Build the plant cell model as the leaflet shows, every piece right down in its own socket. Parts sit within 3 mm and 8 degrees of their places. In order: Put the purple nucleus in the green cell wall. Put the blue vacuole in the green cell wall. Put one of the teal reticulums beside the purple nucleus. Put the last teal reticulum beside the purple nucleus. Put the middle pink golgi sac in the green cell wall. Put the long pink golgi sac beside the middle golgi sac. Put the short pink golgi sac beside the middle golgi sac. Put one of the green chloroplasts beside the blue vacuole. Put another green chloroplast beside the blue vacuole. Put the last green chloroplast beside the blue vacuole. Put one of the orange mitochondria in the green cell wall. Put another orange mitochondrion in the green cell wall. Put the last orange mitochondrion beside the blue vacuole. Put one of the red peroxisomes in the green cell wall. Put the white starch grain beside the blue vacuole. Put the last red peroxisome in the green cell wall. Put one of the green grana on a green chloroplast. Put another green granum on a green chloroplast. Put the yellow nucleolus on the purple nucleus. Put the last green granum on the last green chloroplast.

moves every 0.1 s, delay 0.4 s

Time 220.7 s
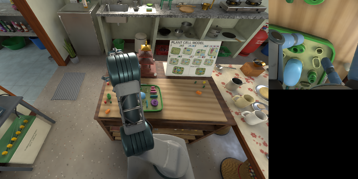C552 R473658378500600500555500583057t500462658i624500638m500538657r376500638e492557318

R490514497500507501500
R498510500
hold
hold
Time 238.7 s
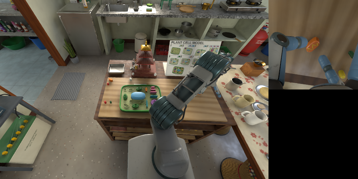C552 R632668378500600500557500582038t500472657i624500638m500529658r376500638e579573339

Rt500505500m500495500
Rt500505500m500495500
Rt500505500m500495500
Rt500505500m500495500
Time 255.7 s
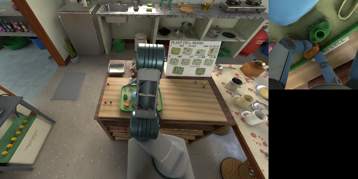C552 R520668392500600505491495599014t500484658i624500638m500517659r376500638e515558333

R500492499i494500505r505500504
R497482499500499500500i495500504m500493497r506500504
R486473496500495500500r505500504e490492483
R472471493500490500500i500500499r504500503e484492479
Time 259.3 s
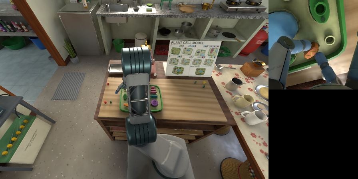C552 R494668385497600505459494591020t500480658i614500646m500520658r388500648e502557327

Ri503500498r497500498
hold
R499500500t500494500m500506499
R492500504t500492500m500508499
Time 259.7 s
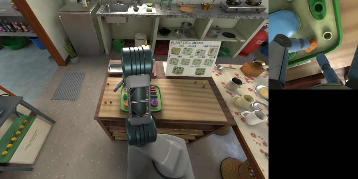C552 R494663386497600506459494591027t500477657i622500640m500523658r378500640e502555324

R481500507
R468500512499500499500m500504500
R458500516498501499500
R450501519
R447501520499501500500
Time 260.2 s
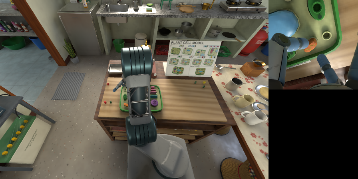C552 R493663386497600506460494592035t500473657i624500639m500527657r376500638e502555324

R446500520498501500500
R447500520498501499500
R453500518
R460500514500500500500
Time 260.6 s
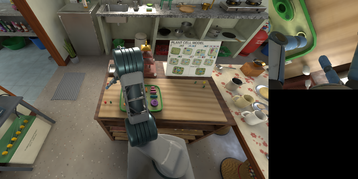C552 R476663393499600503461496592042t500469657i624500638m500530657r376500638e494561330

R473502510500500501500
R484504507
R493503504500500501500
R498501501
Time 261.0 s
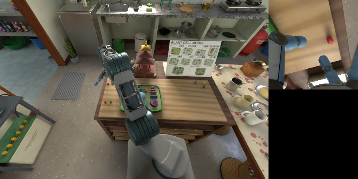C552 R454663401501600500462500593042t500469657i624500638m500530657r376500638e484573339

hold
hold
hold
hold
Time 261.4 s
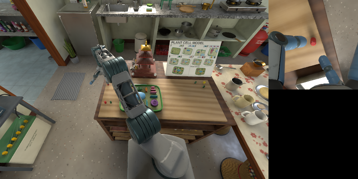C552 R446664404500600500462500593042t500469657i624500638m500530657r376500638e480580343

R500507500t500504500m500496500
R500515500e496509500
R500520500t500504500m500496500
R500520500t500504500m500496500
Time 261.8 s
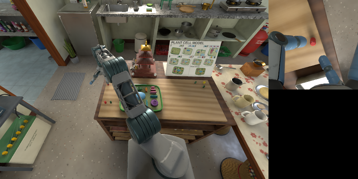C552 R446664404500600500463500593042t500469657i624500638m500530657r376500638e481580343

R501515500t500504500m500496500
R500510500t500504500m500496500
Rt500504500m500496500
R500502500t500504500m500496500
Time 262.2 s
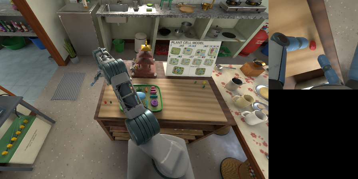C552 R446670404500600500462500593034t500473657i624500638m500527657r376500638e480583344

Rt500504500m500496500
Rt500504500m500495500
Rt500504500m500495500
Rt500504500m500495500
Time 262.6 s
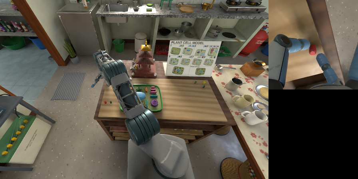C552 R446674404500600500462500593025t500478657i624500638m500522657r376500638e479585344

Rt500504500m500495500
Rt500501500m500499500
Rt500502498i498500501m500496497r502500502
Ri496500503r504500503
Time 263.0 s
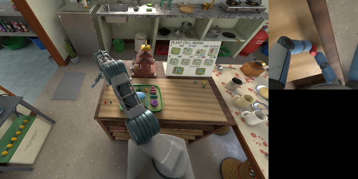C552 R446674404500600500463500593015t500483657i624500638m500517657r376500638e479585344

Rt500504498i495500505m500494497r505500504
Ri494500505r505500504
Ri494500505r507500505
Rt500504499
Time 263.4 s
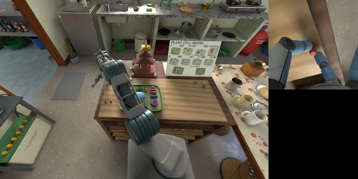C552 R446674404500600500463500593013t500484657i623500639m500516657r377500639e479585344

Ri495500503r506500504
hold
hold
R500490500
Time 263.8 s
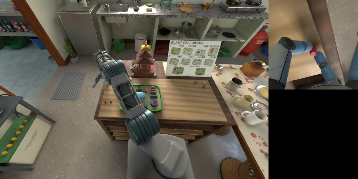C552 R446674404500600500463500593012t500484657i616500645m500516657r384500644e479585344

R502481499
R513475493
R526476487
R539483481
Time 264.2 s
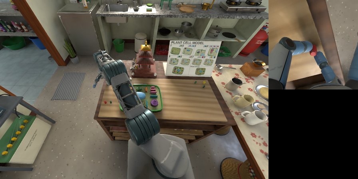C552 R446674404500600500463500593012t500485657i612500647m500516657r388500647e479585344

R548494477
R552500474
R551500475
R545499477
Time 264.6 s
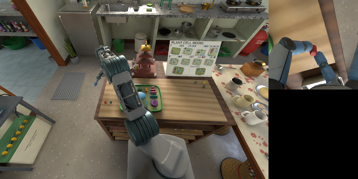C552 R453664401499600501462499593012t500485657i612500647m500516657r388500647e482576340

R537500482i499500501m500494498r501500501
R525504488
R514507494
R506505497
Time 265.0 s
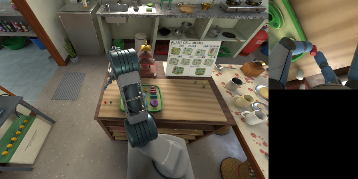C552 R474664390499600501462499593012t500485657i612500647m500516657r388500647e492562331

hold
R500500500
hold
hold
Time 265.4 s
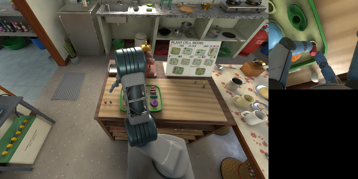C552 R484665385499600500462500593012t500485657i611500648m500516658r389500648e497558327

hold
R500502500502500500500
R501505500504500500500
R501506499
R500506500
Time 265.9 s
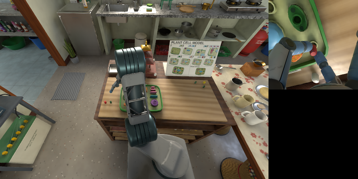C552 R484666385500600500463500593012t500485657i611500648m500516658r389500648e497558328

R499506500
R499505500
R500505500
R500505500
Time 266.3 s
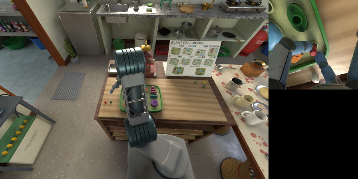C552 R484667385500600503463497593012t500485657i611500648m500516658r389500648e497558327

Re498503499
hold
R500501500
hold
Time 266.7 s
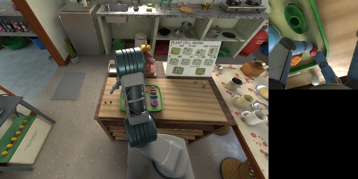C552 R484670385500600503463497593012t500485657i611500648m500516658r389500648e496559328

Rt500502499m500496498
Rt500501500m500499500
Rt500499500m500501500
Rt500497500m500503500
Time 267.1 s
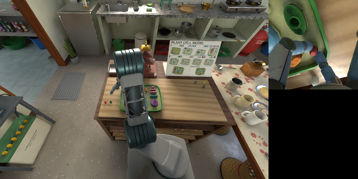C552 R484670385500600503462497593012t500485657i611500648m500516658r389500648e496560328

Rt500495500m500505500
R500499500t500493500i506500496m500506499r494500496
R500495500t500494500i509500493m500504500r491500493
R500487500t500498500i510500492r490500492
R500481500i508500494r492500494
R501486500i505500496r495500496
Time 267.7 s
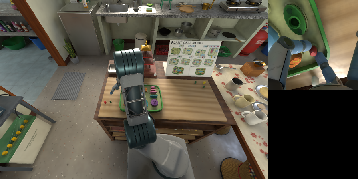C552 R484670385500600503462497593019t500481657i611500648m500519658r389500648e496560328

Rt500501500
Ri501500499r499500499
hold
R500499501500501500500t500494500m500505500
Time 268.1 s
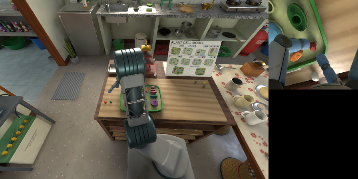C552 R484664385500600504463496593026t500477657i622500640m500522658r378500640e496558326

R502497506500506500500t500489500m500510500
R504495513499513500500
R508497524498524499500
R512499536497534498500
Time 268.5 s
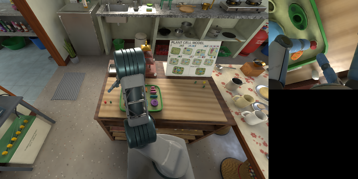C552 R484664385500600503463497593025t500478657i624500638m500522658r376500638e497557325

R514500543497540497500
R515500544498542496500
R513501540499539496500
R511501535500534497500
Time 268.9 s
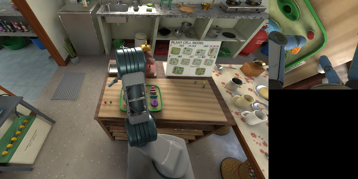C552 R486663393502600501488499599045t500467657i624500638m500532658r376500638e497559329

R508500527500525497500
R506500518500517498500
R503500509501508499500
hold
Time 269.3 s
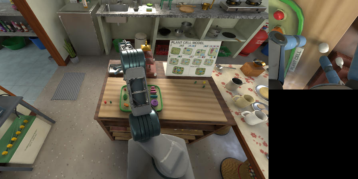C552 R492663410506600495545502589046t500467657i624500638m500532658r376500638e499571345

hold
R500500500500500500500
hold
R500500500
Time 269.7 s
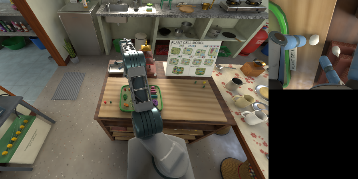C552 R495663416508599494563500577046t500467657i624500638m500532658r376500638e501578352

R500501500t500505500m500494500
R499507500500499500500
R499514500500498500500t500505500m500494500
R499520499t500505500m500494500
R500520499t500505500m500494500
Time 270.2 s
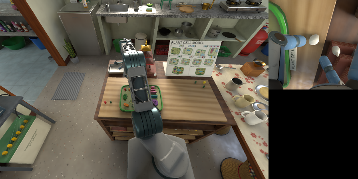C552 R495663416508599494563500577046t500467657i624500638m500532658r376500638e501578352

R500515500t500505500m500494500
R500509501t500505500m500494500e498506500
R500504500t500505500m500494500
Rt500505500m500494500
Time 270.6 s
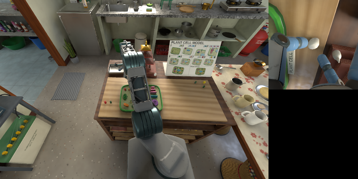C552 R494668416508599494562500579034t500473658i624500638m500526658r376500638e500580353

R501501500t500505500m500494500
Rt500505500m500494499
R500500500t500503498m500495497
Ri497500503m500494496r503500503
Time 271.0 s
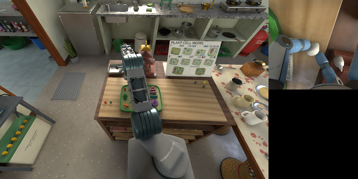C552 R494673416508599494562500579020t500479658i624500638m500519658r376500638e500583354

Ri495500504r505500504
Ri495500504m500495497r505500504
R500498500i496500503r504500503
R500490500i494500505r506500505
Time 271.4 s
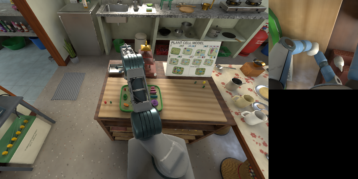C552 R494673416508599494562500579015t500482658i624500638m500516659r376500638e500583354

R501479498500499500500i494500505r506500505
R504466490500493501500
R507459479500485501500i498500501r501500501
R512464464500475501500
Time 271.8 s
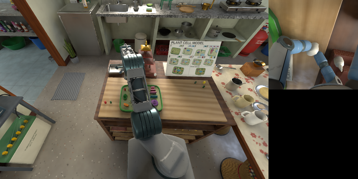C552 R494673416508599494562500579015t500482657i619500643m500516657r381500643e500583354

R518475451500466501500
R521488444500461501500i498500501r497500498
R522496441500459500500
R521500440500458499500e505473447
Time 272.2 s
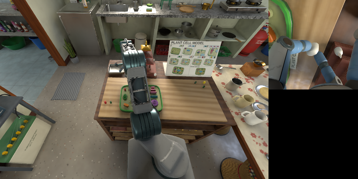C552 R496660412507600495553500585015t500482657i613500647m500516657r387500647e501573347

R521500440500458499500e505478447
R521501440499459498500
R521504443499461498500
R518514452500467498500
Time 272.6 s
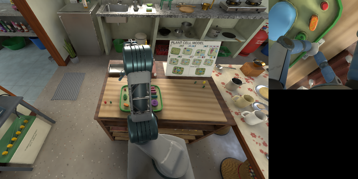C552 R503654390507600501502499600015t500482657i612500647m500516657r384500645e504555326

R513522464500475498500
R507524480499486498500
R503520492499495499500e497504509
R501512498
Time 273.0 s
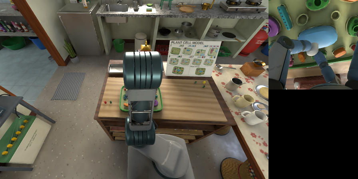C552 R512654365506600506445499584015t500482657i611500648m500516657r384500645e506546304

hold
hold
hold
hold
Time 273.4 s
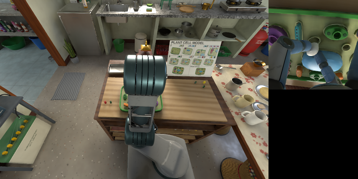C552 R515663355506600508426499568015t500482657i611500648m500516657r384500645e506546301

R500502500500502500500
R499504500500503500500
R499505500
R499506500
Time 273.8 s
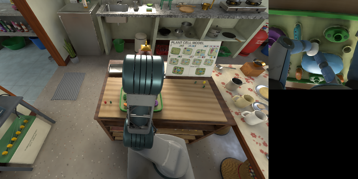C552 R515664355506600507427500568015t500482657i611500648m500516657r384500645e506546302

R500506500
R500505500
R500505500
R500505500
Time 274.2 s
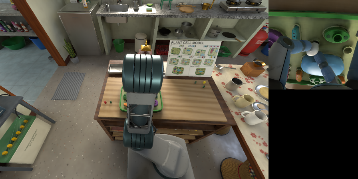C552 R515666355507600507428500570015t500482657i611500648m500516657r384500645e506547303

hold
hold
hold
Rt500502499m500498499
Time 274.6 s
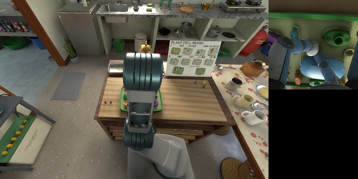C552 R515669355507600507428500570015t500482657i611500648m500516657r384500645e506547305

Rt500501500m500501500
Rt500498500m500502500
Rt500496500m500504500
R500498500
